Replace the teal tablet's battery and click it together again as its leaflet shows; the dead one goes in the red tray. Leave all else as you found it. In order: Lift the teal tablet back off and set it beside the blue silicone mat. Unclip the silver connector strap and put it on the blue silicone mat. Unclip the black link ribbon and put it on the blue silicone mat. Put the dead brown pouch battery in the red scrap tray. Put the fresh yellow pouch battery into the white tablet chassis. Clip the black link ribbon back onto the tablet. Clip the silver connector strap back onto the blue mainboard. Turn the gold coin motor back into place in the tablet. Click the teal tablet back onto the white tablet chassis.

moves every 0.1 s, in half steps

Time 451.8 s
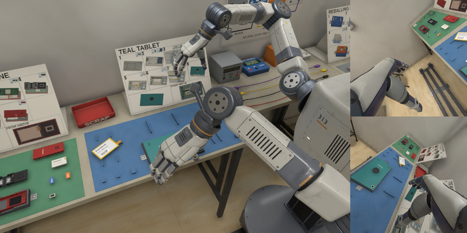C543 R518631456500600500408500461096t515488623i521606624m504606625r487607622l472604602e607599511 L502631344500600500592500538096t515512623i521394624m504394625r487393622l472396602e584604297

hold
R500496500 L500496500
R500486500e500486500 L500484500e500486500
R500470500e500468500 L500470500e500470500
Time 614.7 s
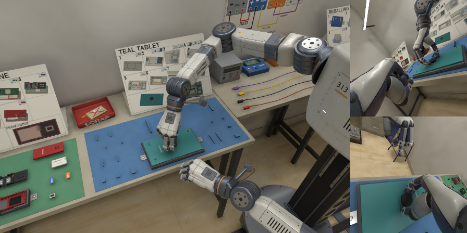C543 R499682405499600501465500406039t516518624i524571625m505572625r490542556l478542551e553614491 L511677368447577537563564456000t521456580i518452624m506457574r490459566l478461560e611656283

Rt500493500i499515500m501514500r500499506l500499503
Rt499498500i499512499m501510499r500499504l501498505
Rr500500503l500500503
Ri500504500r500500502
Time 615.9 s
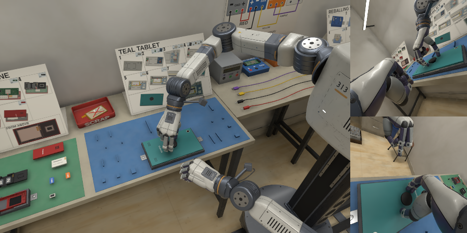C543 R499682405500600501465501406053t515513625i523581625m506581625r490540565l479539559e554614491 L511677368447577537563564456000t521456580i518452624m506457574r490459566l478461560e611656283

R500472500t500499500e501484504
R500456500i500499500
R500444500
R500436500t500501500
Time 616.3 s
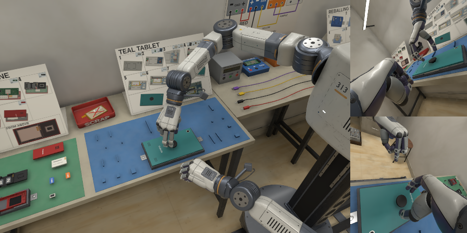C543 R499673405499600501465501406055t515511624i524581625m506581625r490540566l478539560e554610492 L511677369447577537563564456000t521456580i518452624m506457574r490459566l478461560e611656283

R500440500
R500450500
R498464500
R498476500
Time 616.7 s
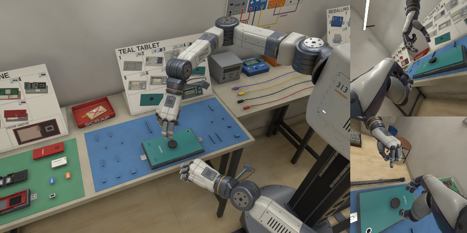C543 R499662405499600501465500406054t515512624i524581626m506581625r490540566l478539560e555608493 L511677368447577537563564456000t521456580i518452624m506457574r490459566l478461560e611656283

R500488500
R500494500
R500498500
hold
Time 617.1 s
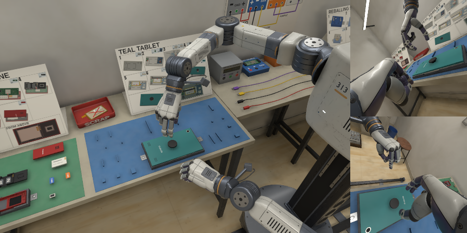C543 R499660405500600501465501406054t515512624i524581626m506581625r490540566l478539560e555607493 L511677368447577537563564456000t521456580i518452624m506457574r490459566l478461560e611656283

hold
hold
hold
hold
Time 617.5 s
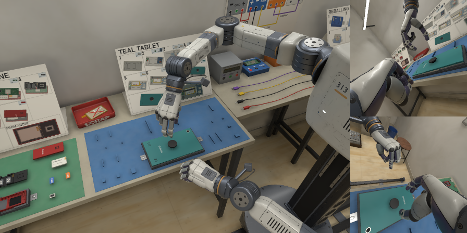C543 R499660405500600501465501406054t515512624i524581626m506581625r490540566l478539560e555607493 L511677368447577537563564456000t521456580i518452624m506457574r490459566l478461560e611656283

hold
hold
hold
hold
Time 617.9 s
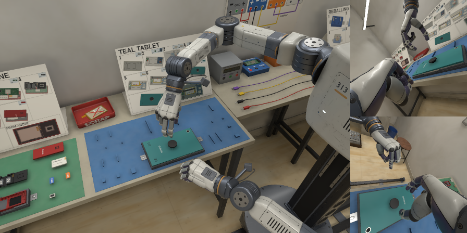C543 R499660405500600501465501406054t515512624i524581626m506581625r490540566l478539560e555607493 L511677368447577537563564456000t521456580i518452624m506457574r490459566l478461560e611656283

done
